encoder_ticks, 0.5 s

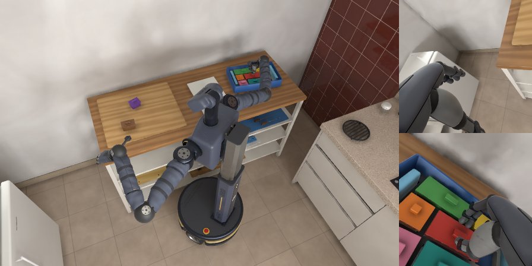R joints 125 121 -101 62 76 -62 -17, 174 -856 94, 2 -1 -100, 72 -70 2, 24, tips 15 28 124, 24 67 125, 7 67 125, -10 41 58, -22 41 53. L joints 95 96 -74 127 -102 78 -140, 418 414 243, 0 0 -100, -99 -15 0, 96, tips 15 12 123, 21 -106 124, 4 -106 125, -13 -107 122, -28 -104 102. Torso joints 701. Base. Camera -410 842 1572, 32 -52 -79, -84 -54 1
3473,3428,903,2750,2915,1341,1850,24,15,28,124,24,67,125,7,67,125,-10,41,58,-22,41,53,3126,3145,1204,3495,890,2935,457,96,15,12,123,21,-106,124,4,-106,125,-13,-107,122,-28,-104,102,701,0,0,2048

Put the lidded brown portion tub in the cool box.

3442,3526,870,3137,2783,1297,2161,27,15,25,125,24,68,125,7,68,125,-10,40,64,-21,39,59,3126,3144,1204,3495,890,2936,457,96,15,12,123,21,-106,124,4,-106,125,-13,-107,122,-28,-104,102,700,0,0,2048
